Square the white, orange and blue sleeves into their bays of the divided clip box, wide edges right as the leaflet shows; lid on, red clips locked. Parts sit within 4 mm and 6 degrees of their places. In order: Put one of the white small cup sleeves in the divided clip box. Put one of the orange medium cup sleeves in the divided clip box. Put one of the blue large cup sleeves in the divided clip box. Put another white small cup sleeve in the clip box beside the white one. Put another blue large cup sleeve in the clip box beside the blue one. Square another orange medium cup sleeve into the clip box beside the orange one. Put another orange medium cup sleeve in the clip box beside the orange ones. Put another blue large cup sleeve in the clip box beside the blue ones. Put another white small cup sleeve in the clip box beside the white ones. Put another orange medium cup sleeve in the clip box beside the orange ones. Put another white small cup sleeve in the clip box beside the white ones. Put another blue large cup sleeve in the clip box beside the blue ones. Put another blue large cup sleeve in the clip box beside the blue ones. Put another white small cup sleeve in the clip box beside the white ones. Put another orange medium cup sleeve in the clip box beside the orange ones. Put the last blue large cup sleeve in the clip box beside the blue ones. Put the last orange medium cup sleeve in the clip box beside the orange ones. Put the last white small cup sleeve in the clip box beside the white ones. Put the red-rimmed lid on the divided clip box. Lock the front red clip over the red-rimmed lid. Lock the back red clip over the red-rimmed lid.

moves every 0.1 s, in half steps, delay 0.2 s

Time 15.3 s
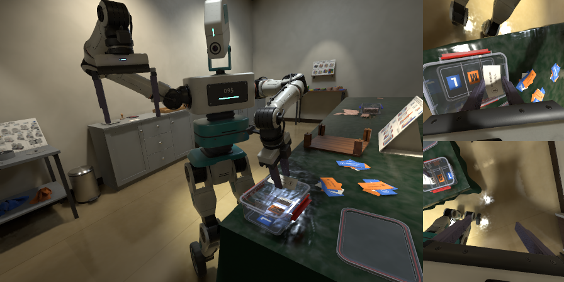C518 R441527396500600500407500463128e394482450 L558594407529591528565460564049e580516449

L510536510500500500506
L517570519500498500500
L517566519
L512542512
L505520505
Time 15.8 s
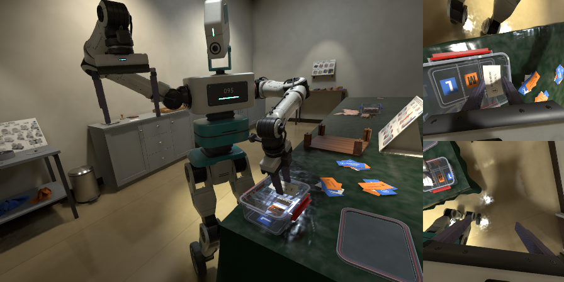C518 R442527395500600500407500463128e394482450 L560605410529591529565459564050e583522449

hold
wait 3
L500498500500500500510
L500500500500500500503
hold
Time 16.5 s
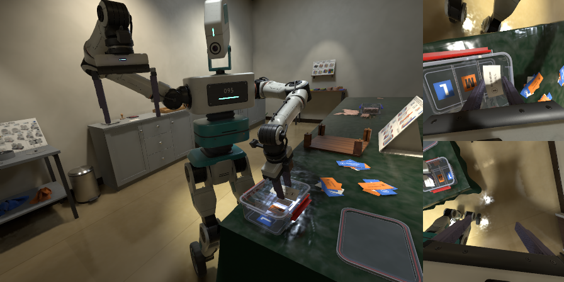C518 R441527396500600500407500463128e394482450 L561607411529591529565460565050e584523449

hold
hold
hold
hold
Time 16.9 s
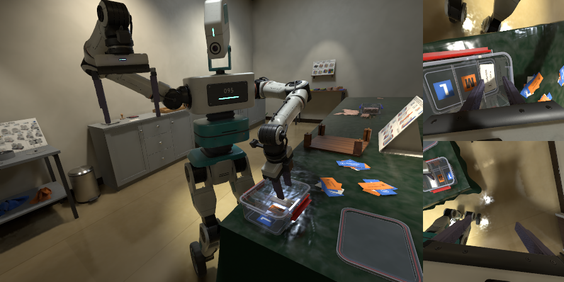C518 R441527396500600500407500463128e394482450 L561607411529591529565460565053e584523449

L495482495e493484497
L488462490
L481442482
L479426480
L487416485
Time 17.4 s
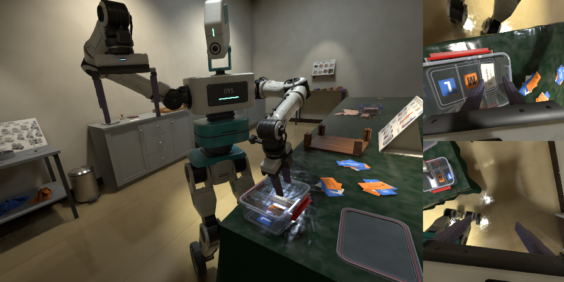C518 R441527396500600500407500463128e394482450 L559602410529591528565460565053e583520449

L500418498498496500510
L533450517489472496500e552456516
L563486530477446492500e592458532
L582512538471428490500
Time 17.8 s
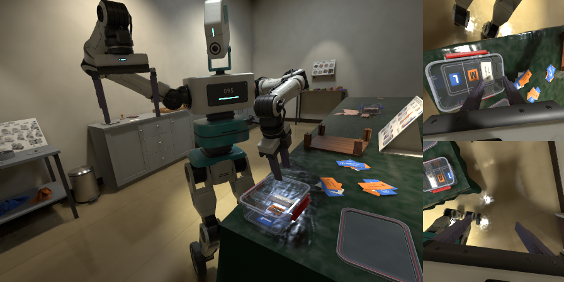C518 R441527396500600500407500463128e394482450 L560584408528592527558462572053e585510450

L590522542469418492500
L591530544471414494500
L589534543472414497500e600496572
L590540542474414497500e587498576
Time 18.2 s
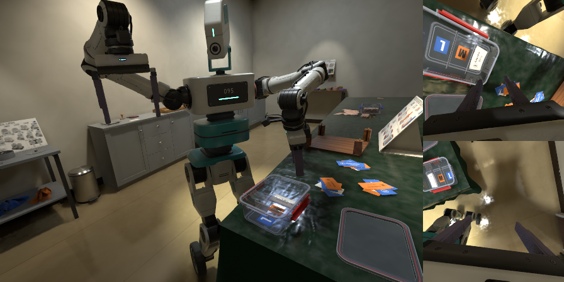C518 R441527396500600500407500463128e394482450 L576587416521596520512477597063e604506459

L588540541478412500500
L588542541479412502500
L588544541481412503500
L586544541483412505500e556522590
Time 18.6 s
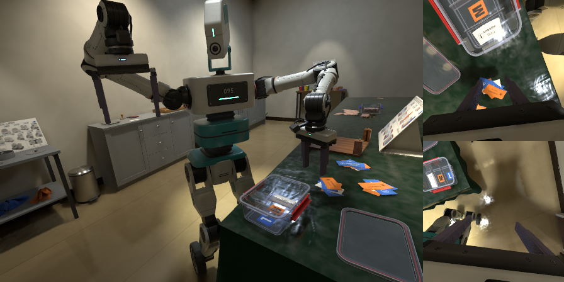C518 R441527396500600500407500463128e394482450 L598597426510599510442498581063e629508481

L582544540484416507500e546518590
L565538533489430506500
L547528521493450505500
L524514511495474503500
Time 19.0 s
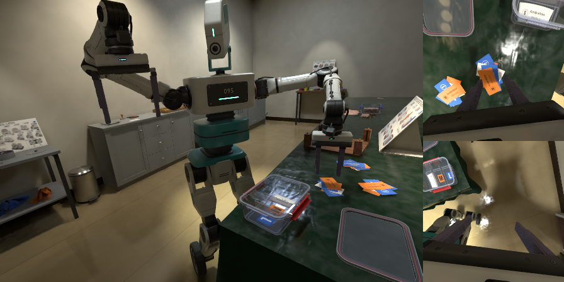C518 R442527396500600500407500463128e394482450 L615607435501600502405501532063e639513500

L509504504
L500500500500498500500
hold
hold
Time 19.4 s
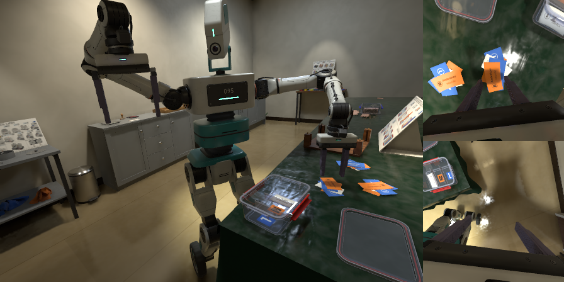C518 R441527396500600500407500463128e394482450 L619608436500600500402500520063e640514503

hold
L500532500497500504500
L500560500497500506500
L502552500497500504500
L498526500
